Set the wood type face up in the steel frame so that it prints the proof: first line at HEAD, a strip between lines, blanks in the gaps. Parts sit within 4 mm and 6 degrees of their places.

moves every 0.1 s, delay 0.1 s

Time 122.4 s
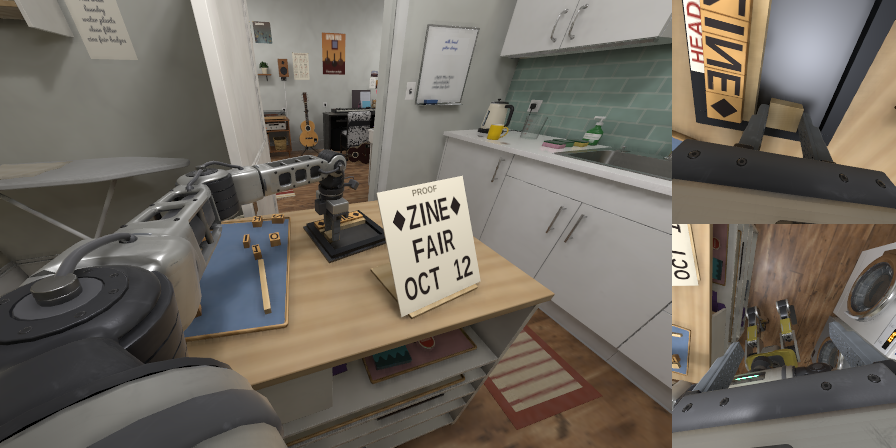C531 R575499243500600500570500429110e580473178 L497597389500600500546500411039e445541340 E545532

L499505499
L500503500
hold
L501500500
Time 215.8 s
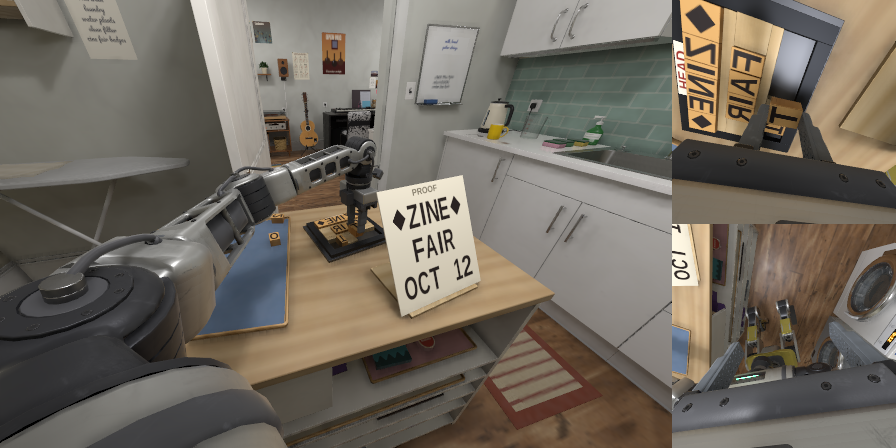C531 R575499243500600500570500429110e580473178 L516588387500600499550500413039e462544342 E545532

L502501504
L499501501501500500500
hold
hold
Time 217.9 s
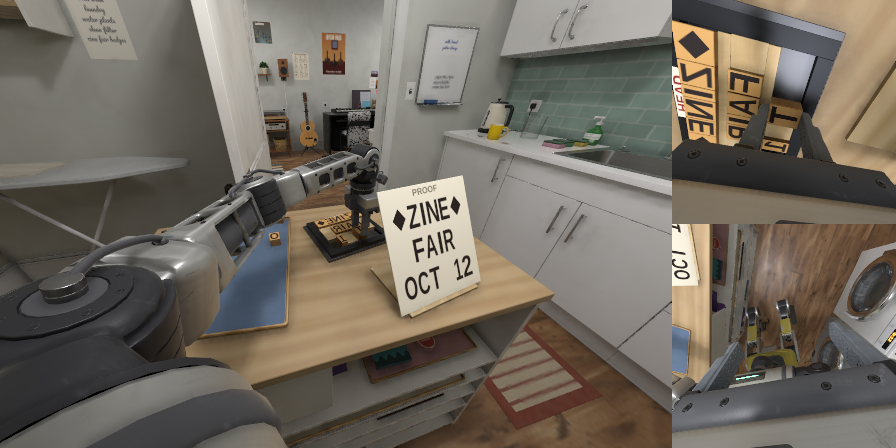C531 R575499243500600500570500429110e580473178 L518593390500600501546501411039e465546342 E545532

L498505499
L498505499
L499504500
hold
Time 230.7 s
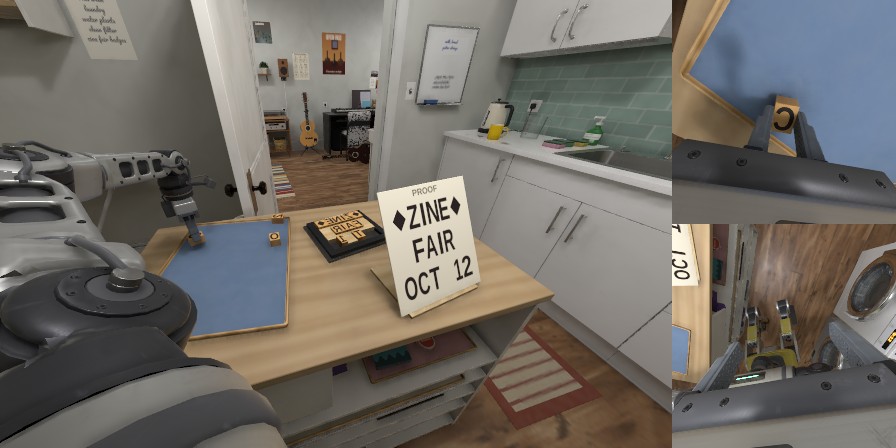C531 R575499243500600500570500429110e580473178 L398595384500600500563500423027e404527313 E545532

L500501500
hold
hold
L500502500
L500504500
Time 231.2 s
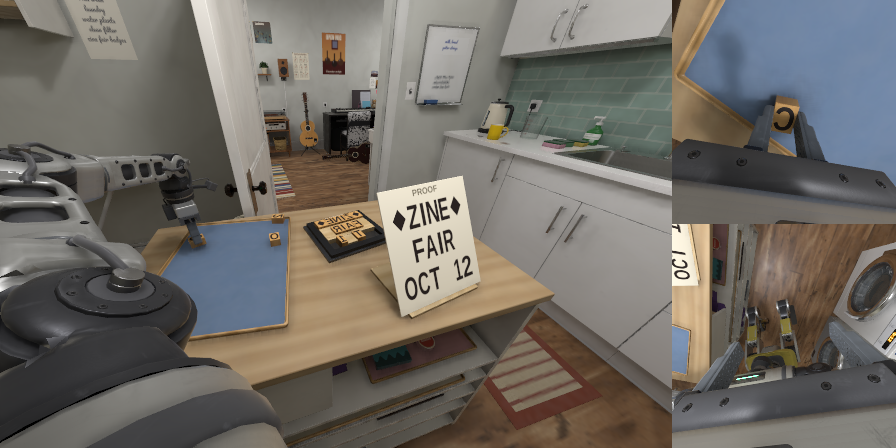C531 R575499243500600500570500429110e580473178 L398597384500600500563500423027e404527313 E545532

L500505500
L500504500
hold
L500501500
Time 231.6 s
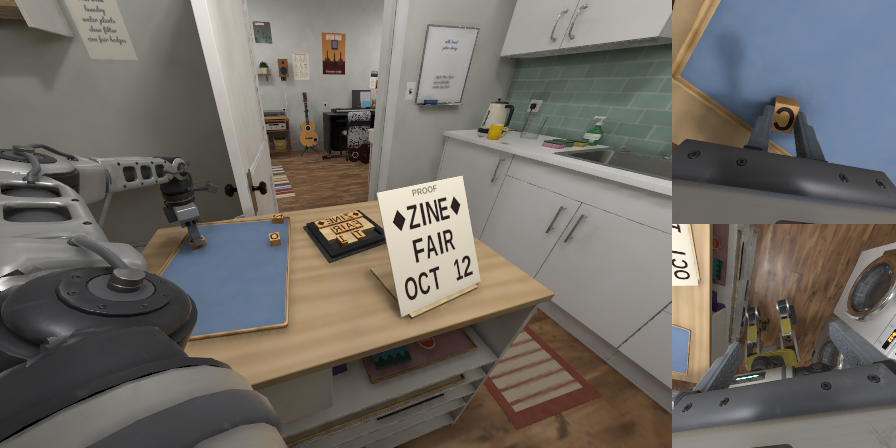C531 R575499243500600500570500429110e580473178 L398599384500600500564500423027e404527314 E545532

hold
hold
L500500500500500500510
L500500500500500500509
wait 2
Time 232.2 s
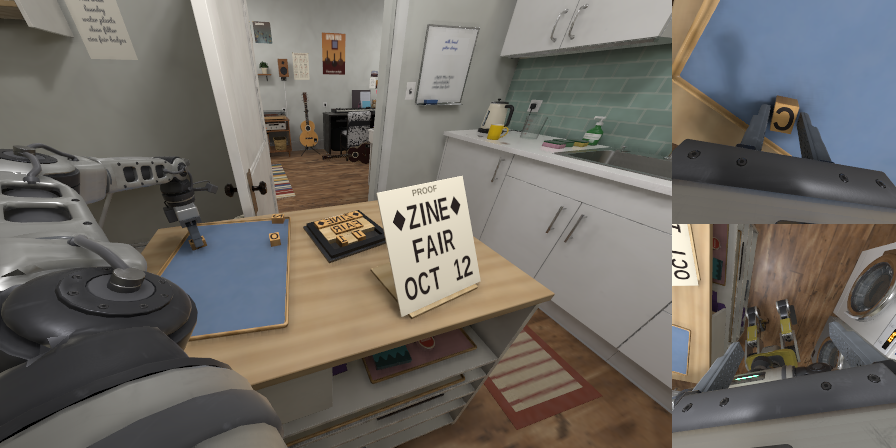C531 R575499243500600500570500429110e580473178 L398599384500600500563500423036e404527314 E545532

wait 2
L500496500
L500492500500499500500
L500487500500495500500
L500483500500489500500e498499498
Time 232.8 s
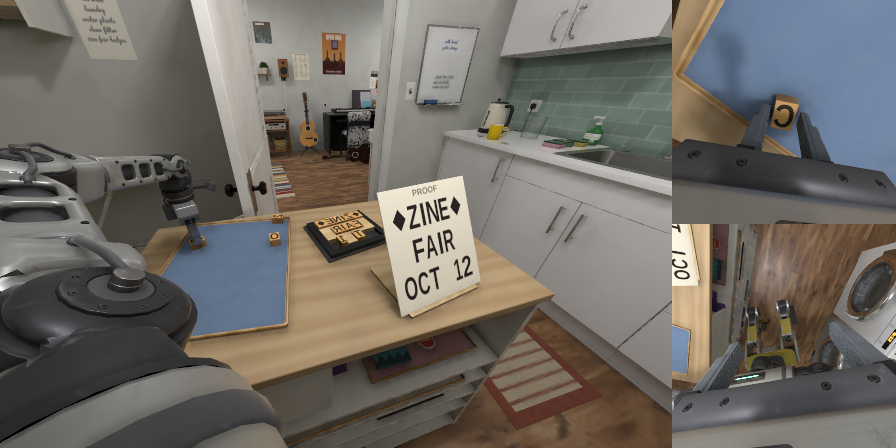C531 R575499243500600500570500429110e580473178 L398596384500600500565500424036e404527314 E545532

L500482500500476500500e498499497
L500484500500463500500e499498499
L500491500500455500500e500498501
L500498500500452500500
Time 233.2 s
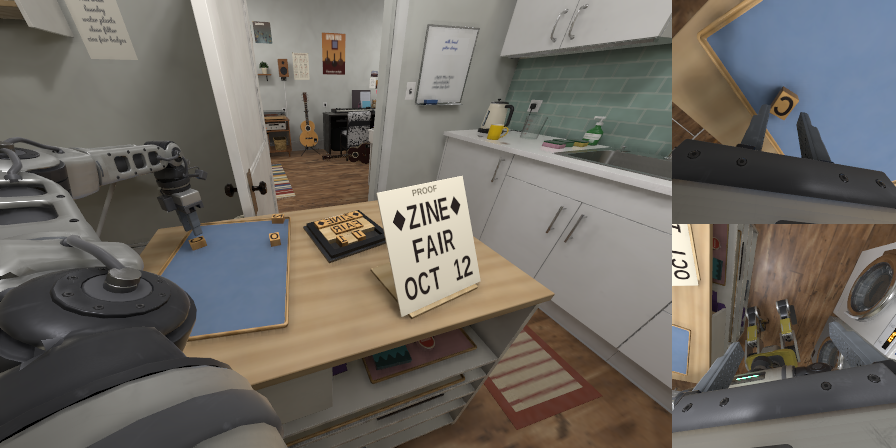C531 R575499243500600500570500429110e580473178 L398589384500600500590500457036e404526312 E545532

L500502500500450500500
L500504500500450500500
L500506500500453500500
L500506500500457500500e500502500
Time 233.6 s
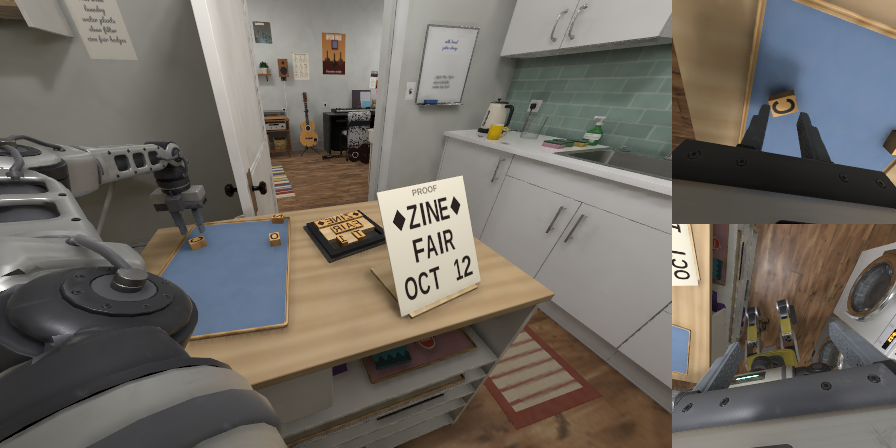C531 R575499243500600500570500429110e580473178 L398590384500600500596500529036e404525313 E545532

L500504500500470500500
L500503500500483500500
L500502500500493501500
hold
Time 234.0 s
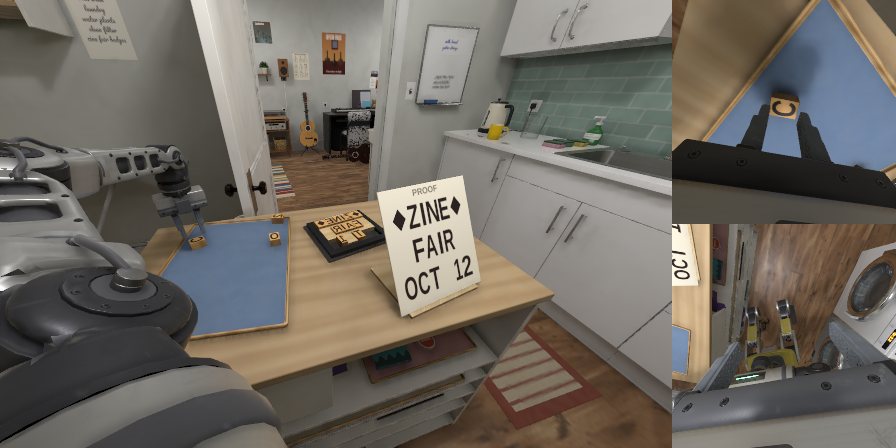C531 R575499243500600500570500429110e580473178 L398592384500600500577500563036e404526313 E545532

L500500500500500500500
hold
L500500500500500500516
L500500500
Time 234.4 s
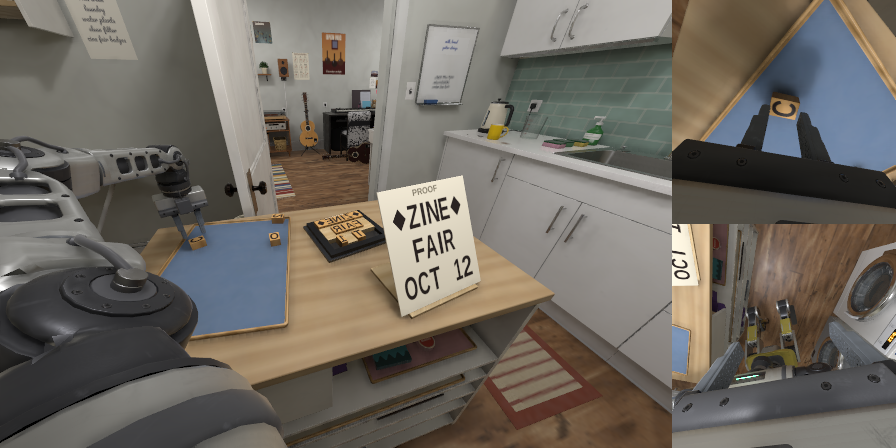C531 R575499243500600500570500429110e580473178 L398592384500600500577500564038e404526313 E545532

L500501500
L500505500500499500500
L500508500
L500510499
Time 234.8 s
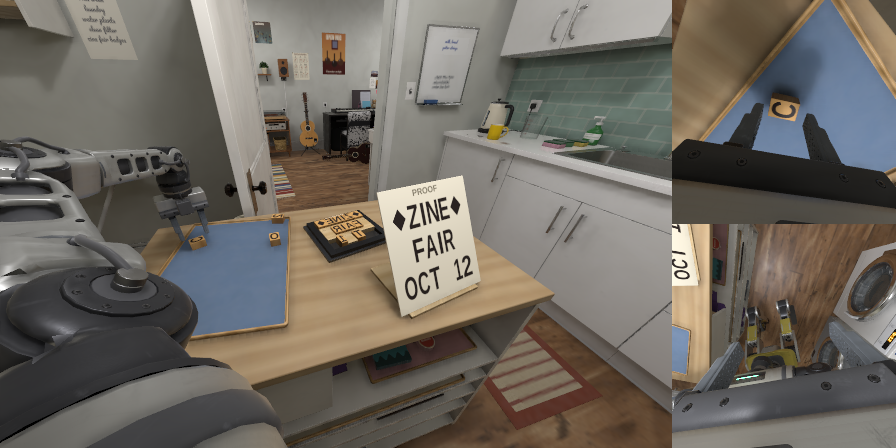C531 R575499243500600500570500429110e580473178 L398593384500600500577500564052e404526313 E545532

L500511499
L500509500
L500505501
L500502500
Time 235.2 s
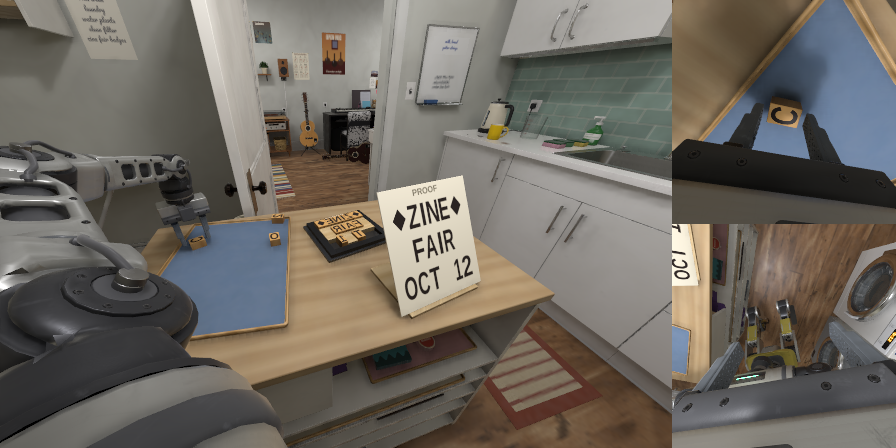C531 R575499243500600500570500429110e580473178 L398597384500600500577501564052e404526314 E545532

hold
hold
hold
L500500500500500500481
hold
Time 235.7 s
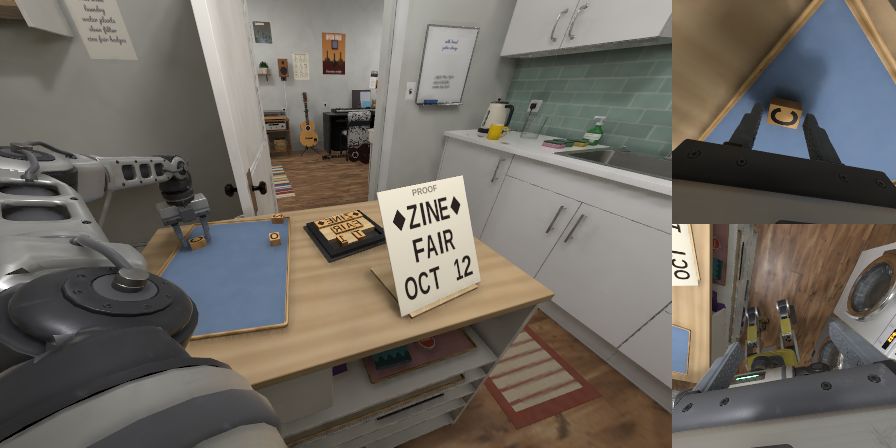C531 R575499243500600500570500429110e580473178 L398598384500600500577500564052e404526314 E545532

hold
hold
L500500500500500500493
L500500500500500500504
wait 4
L500495500
L500490500
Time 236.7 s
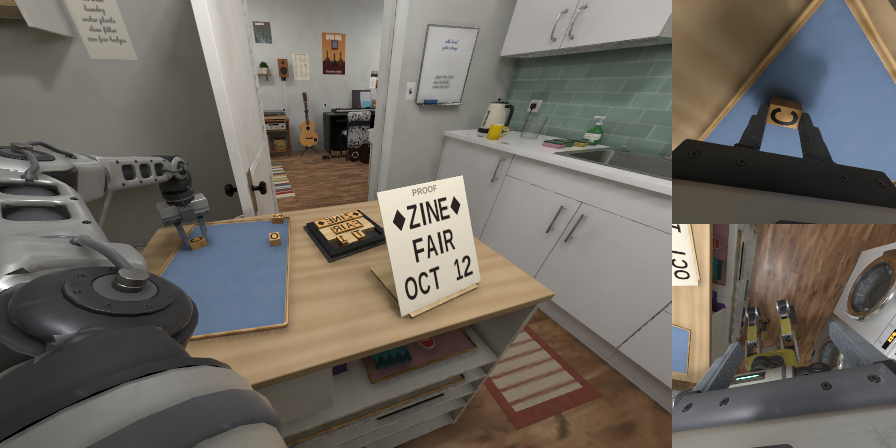C531 R575499243500600500570500429110e580473178 L398598384500600500577501564039e404526314 E545532

L500484500
L501481500
L506480501500498500500
L514483502500495500500
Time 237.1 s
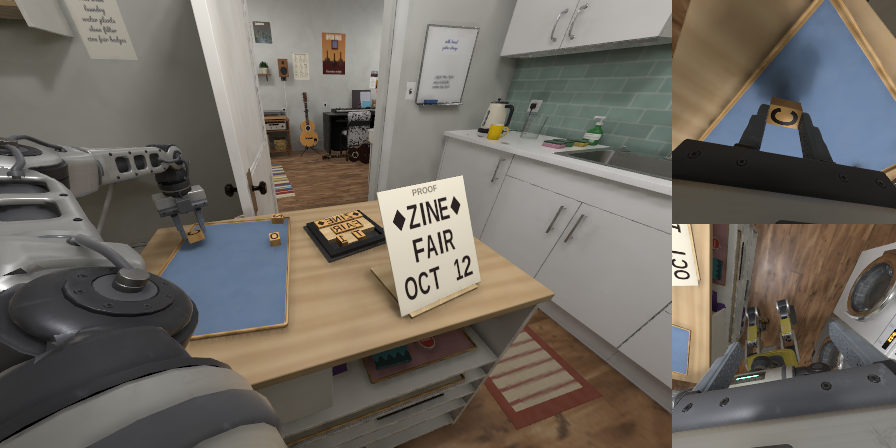C531 R575499243500600500570500429110e580473178 L398590384500600500576500565039e404525313 E545532

L527489502500491500500
L541495503500488500500
L555498504500484500500
L564500505500481499500
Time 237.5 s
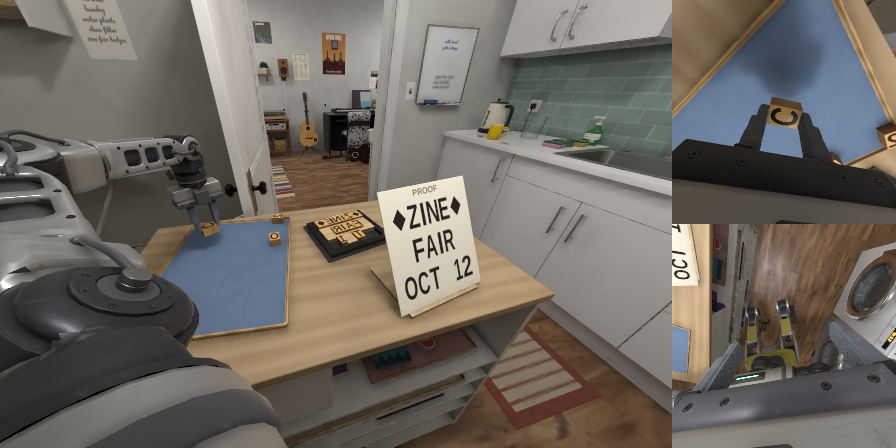C531 R575499243500600500570500429110e580473178 L412586385499600500566501575039e404524313 E545532

L569501506500479499500
L572501506500477500500
L573500506499477500500
L572500506500477500500e532532529
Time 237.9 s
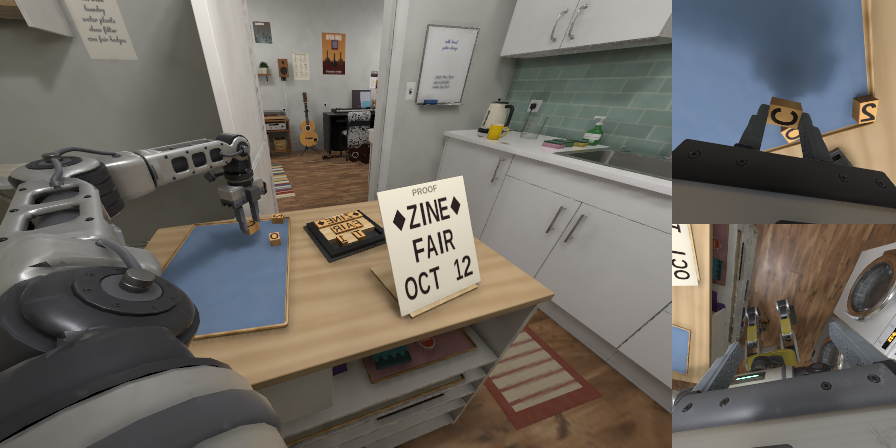C531 R575499243500600500570500429110e580473178 L443586387499600500539500592039e410531321 E545532

L572500505500477500500e539526528
L573500506500478500500e547524527
L572501506500478500500
L572501505500477500500
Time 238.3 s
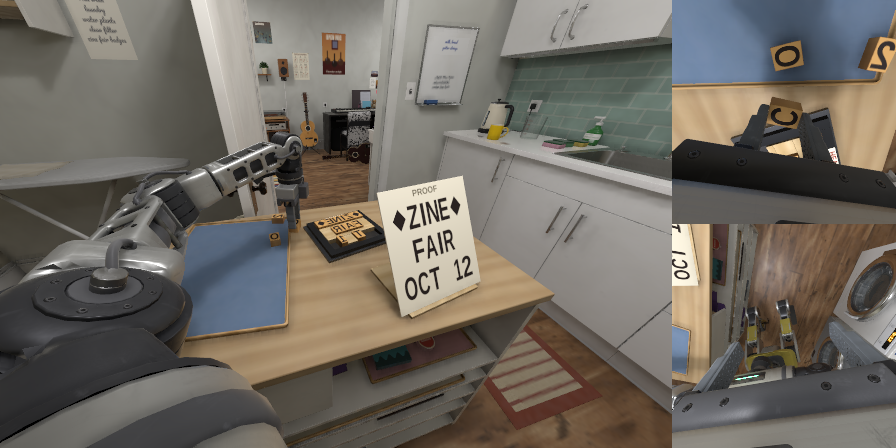C531 R575499243500600500570500429110e580473178 L474586389500600499506501600039e427544333 E545532

L572501505500477500500
L571502506501478499500
L566504506501480499500
L559505504500482500500
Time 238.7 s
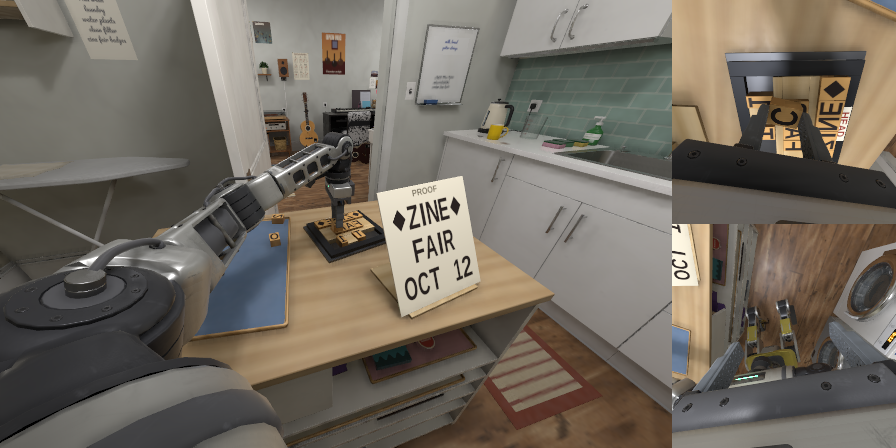C531 R575499243500600500570500429110e580473178 L505587392500600499473501596039e454549341 E545532

L547505503500486500500
L533505503501490500500
L518504503501494499500
L508503502501497499500
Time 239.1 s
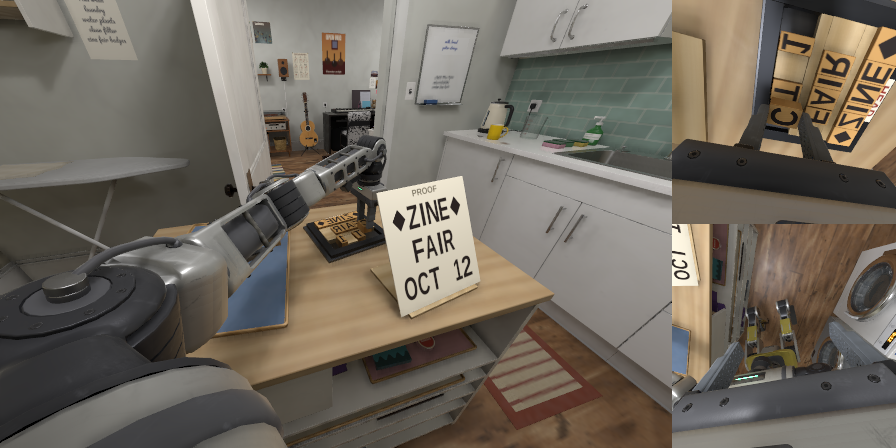C531 R575499243500600500570500429110e580473178 L523589393500600499455501589039e475547340 E545532

L503501501500499500500
L501501500
hold
hold
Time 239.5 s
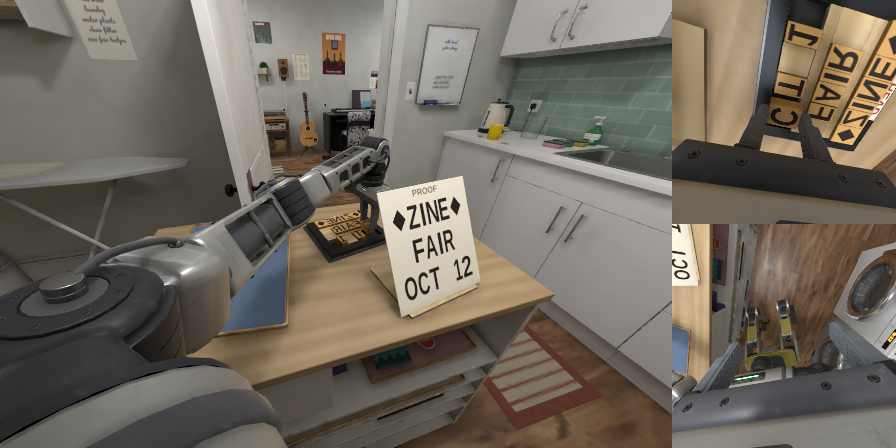C531 R575499243500600500570500429110e580473178 L525589393500600499454501589039e478546340 E545532

hold
L500501499
L500502498
L500504499
L500505500
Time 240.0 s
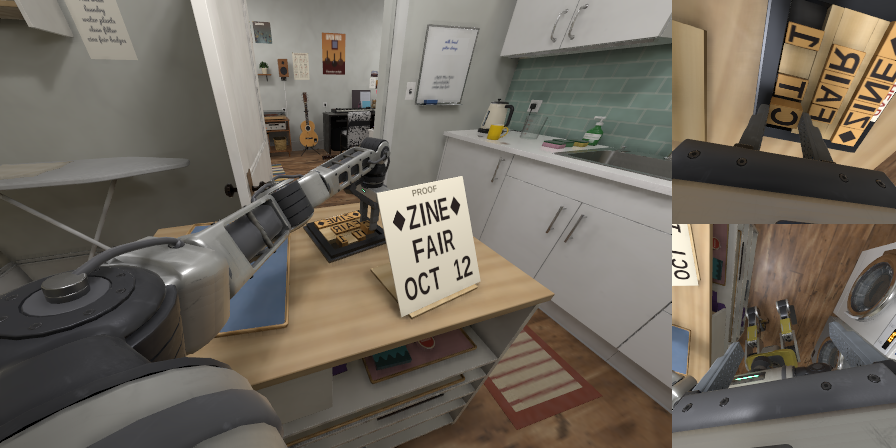C531 R575499243500600500570500429110e580473178 L525590393500600499454501589039e477547340 E545532

L500506500
L500506499
L500505500
L500503500
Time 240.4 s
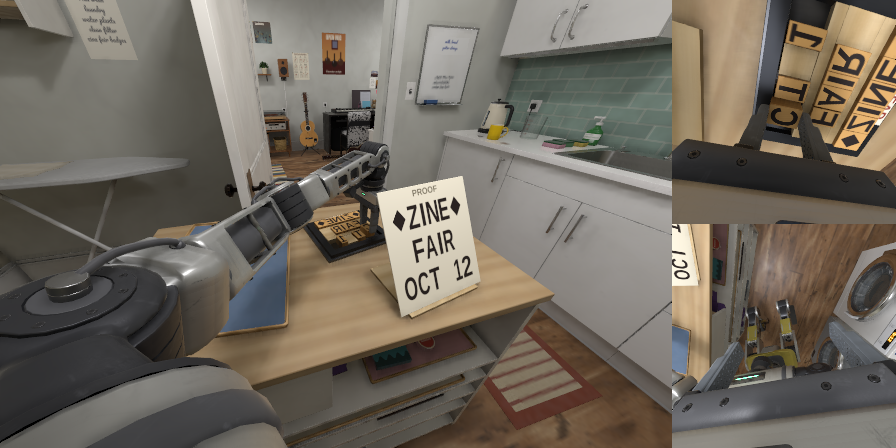C531 R575499243500600500570500429110e580473178 L525593392500600499454501589039e477548340 E545532

L500501500
L499500501
L499500502
hold
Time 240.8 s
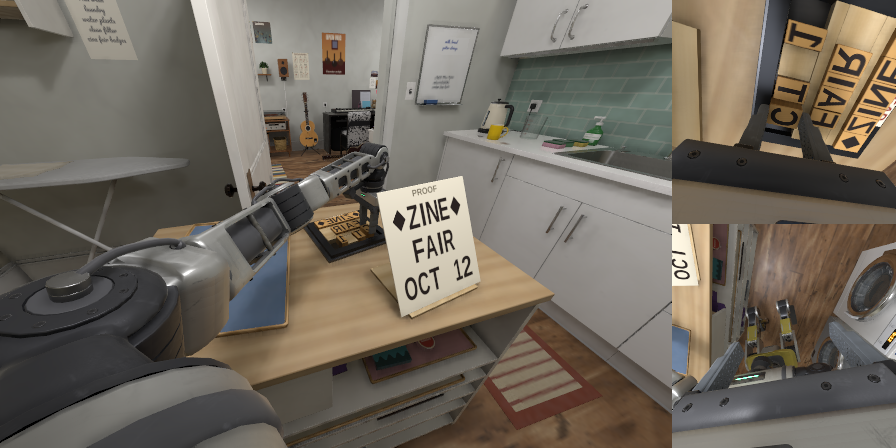C531 R575499243500600500570500429110e580473178 L524593393500600499454501589039e477548340 E545532

L500501500
L500503500
L500505500
L499506500
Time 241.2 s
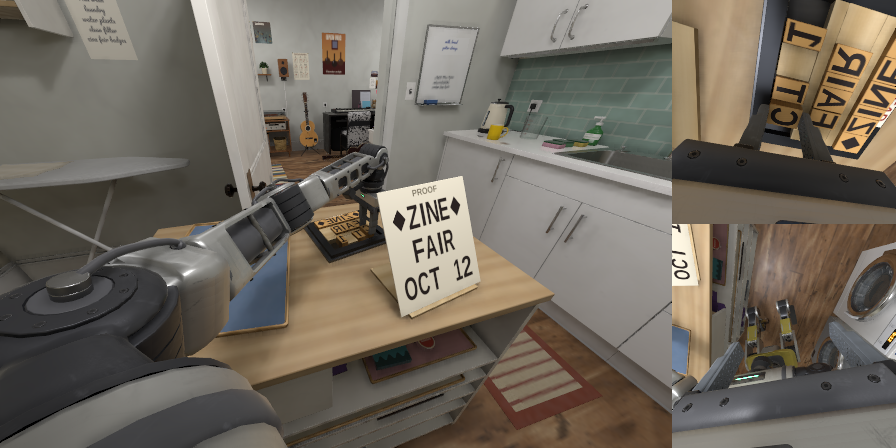C531 R575499243500600500570500429110e580473178 L524594393500600499454501589039e477548340 E545532

L498506499
L498505499
hold
L500502500
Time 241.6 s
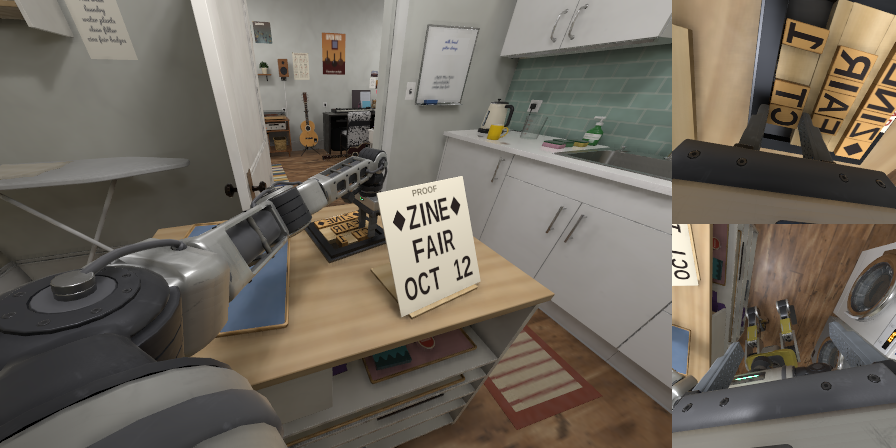C531 R575499243500600500570500429110e580473178 L524596393500600499454501589039e476550340 E545532

hold
hold
L500501500500500500510
L500501500500500500506
hold
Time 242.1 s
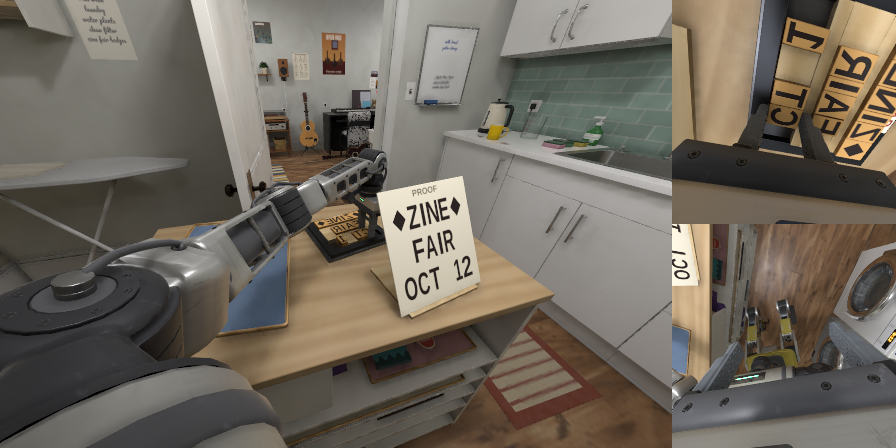C531 R575499243500600500570500429110e580473178 L524597393500600499454501589049e476550340 E545532

hold
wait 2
L500496500
L499493500
L495489500
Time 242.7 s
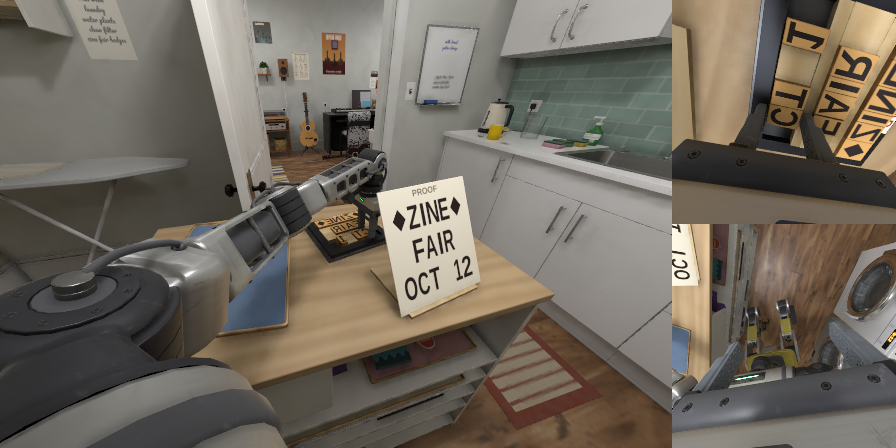C531 R575499243500600500570500429110e580473178 L524596393500600499454501589045e476550340 E545532

L489486499500501500500
L473486498501502499500
L456488497501502499500
L443492496500503498500
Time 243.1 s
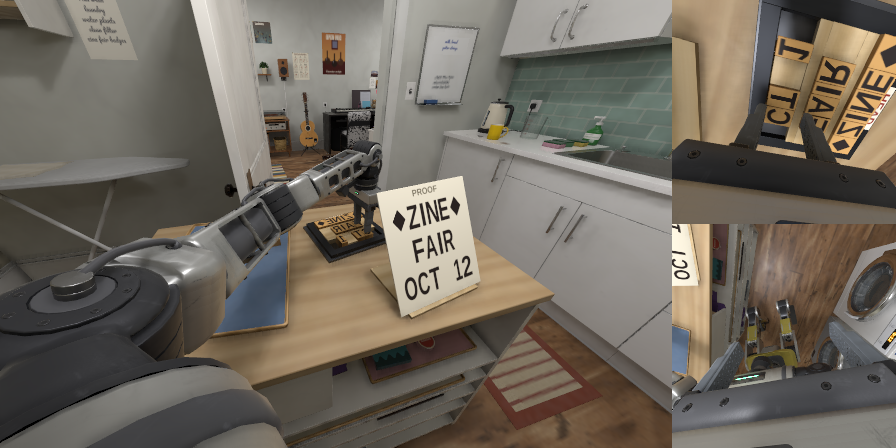C531 R575499243500600500570500429110e580473178 L518591392501600500455500589045e469549341 E545532

L437496495500504498500
L434500495501503498500
L434502495501503498500
L435503495500504499500
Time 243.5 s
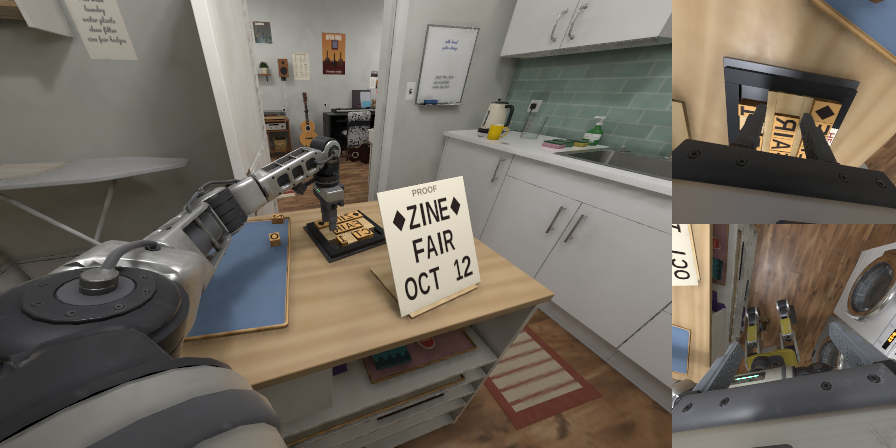C531 R575499243500600500570500429110e580473178 L492589391503600502459500591045e442550338 E545532

L436504495500504499500
L441505496500503499500
L449505497500502499500
L466504498500502499500
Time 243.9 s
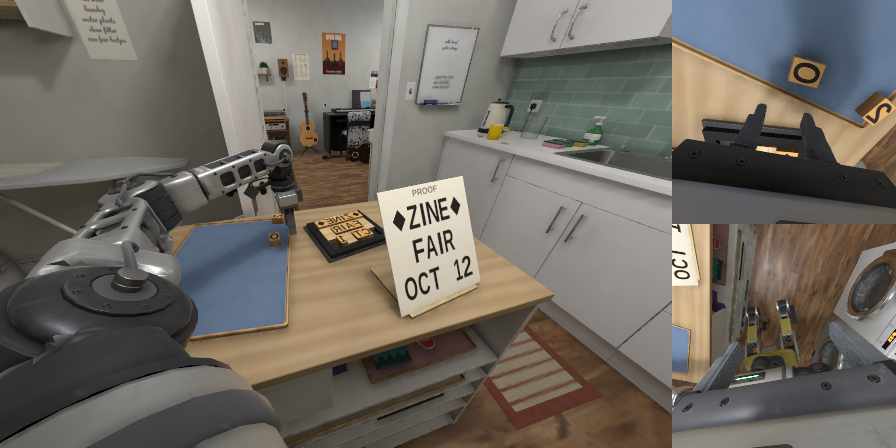C531 R575499243500600500570500429110e580473178 L464591389505600502464500593045e420542329 E545532

L482502499
L493502499
hold
hold
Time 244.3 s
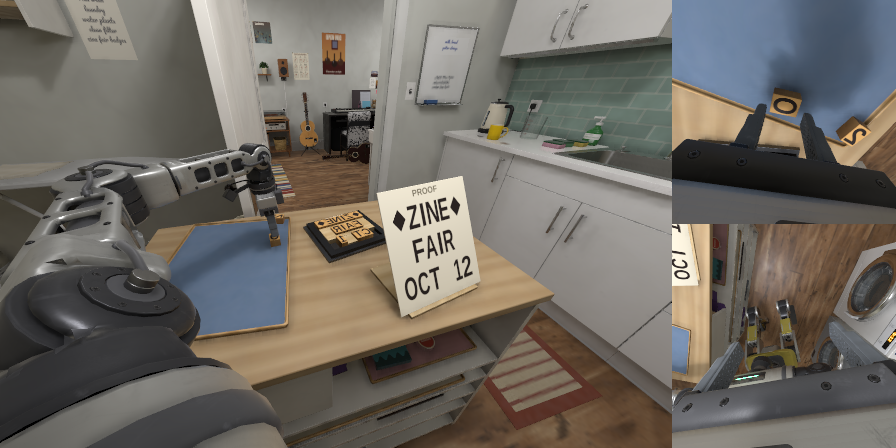C531 R575499243500600500570500429110e580473178 L455592388507600502466500594045e414537325 E545532

hold
L500503500500500500507
L499507500
L499511500
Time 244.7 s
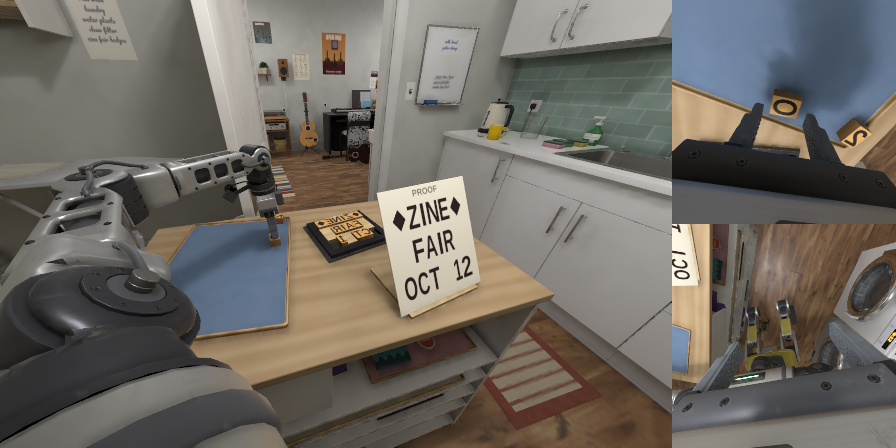C531 R575499243500600500570500429110e580473178 L454593388506600502466500594052e414537325 E545532

L500512501
L500510500
L500507500
hold
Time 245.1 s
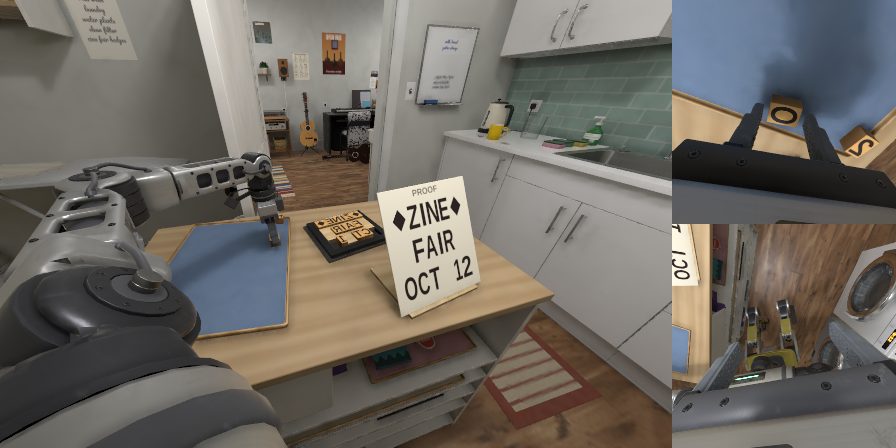C531 R575499243500600500570500429110e580473178 L454597388506600502466500594052e414537325 E545532

hold
hold
L500500500500500500481
hold
hold
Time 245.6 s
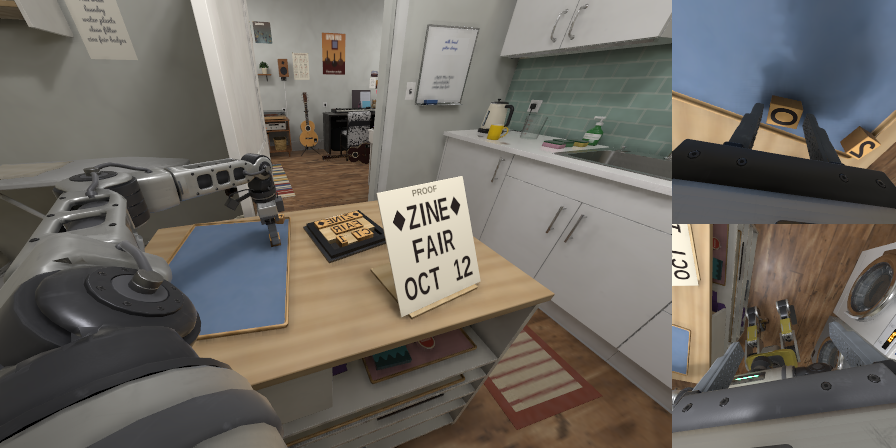C531 R575499243500600500570500429110e580473178 L454598388506600502466500594041e415537325 E545532

hold
hold
L500500500500500500494
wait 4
L500495500
L500490500
L501484500
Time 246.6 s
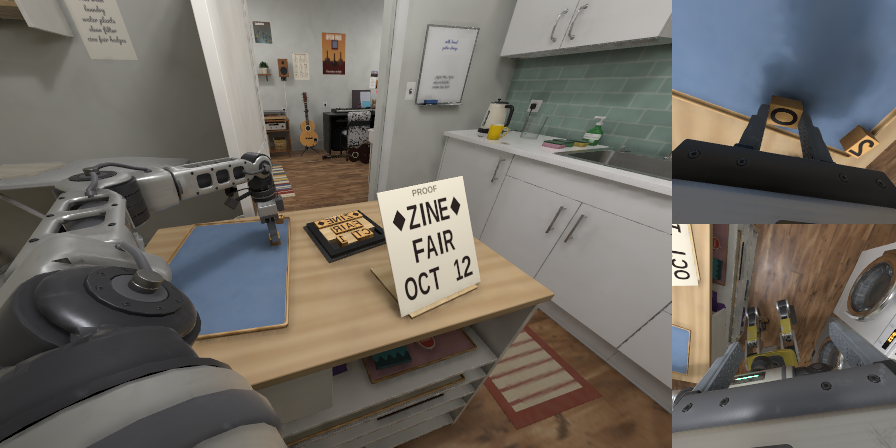C531 R575499243500600500570500429110e580473178 L454596388506600502466500594039e415537325 E545532

L503481500
L513480501
L525483503500499500500
L542489505500498500500
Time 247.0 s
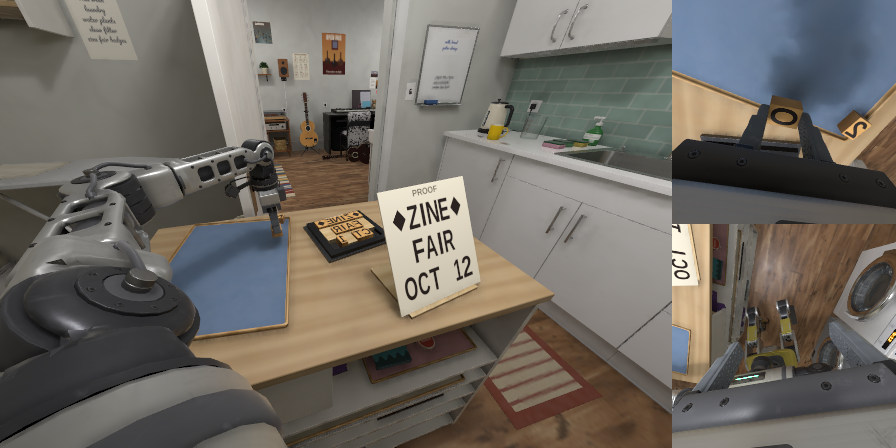C531 R575499243500600500570500429110e580473178 L458589388507600502466500594039e416538326 E545532

L556495506500497500500
L565499507500497500500
L567500508500496500500
L567501507500496500500
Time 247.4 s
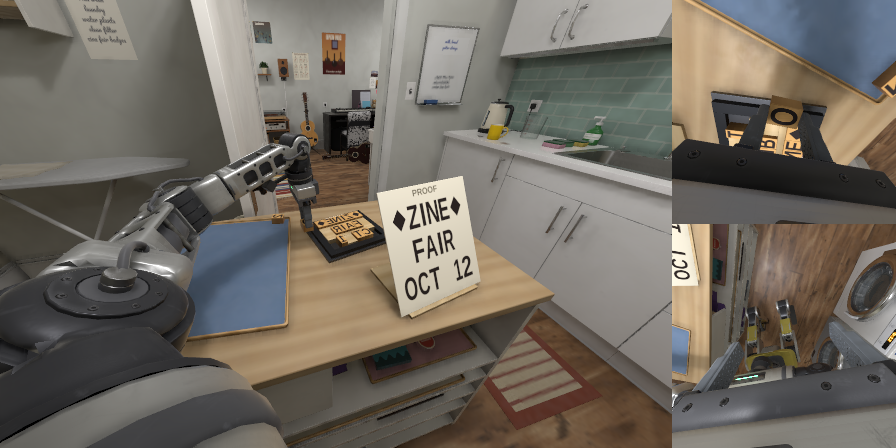C531 R575499243500600500570500429110e580473178 L483586391507600502462501592039e432548334 E545532

L567502507501497500500
L567503507501497500500
L566504507501497500500
L560505506501497500500
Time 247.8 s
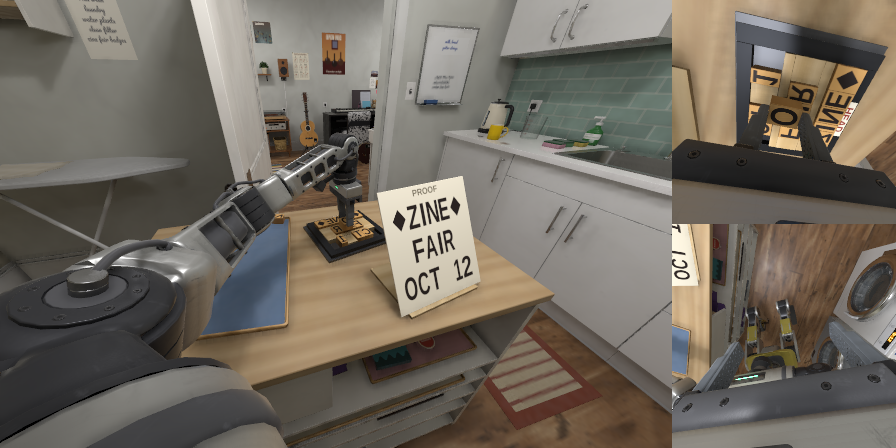C531 R575499243500600500570500429110e580473178 L512587394506600502457501590039e458551341 E545532

L550505506
L532504504500498499500
L516503502
L505503502
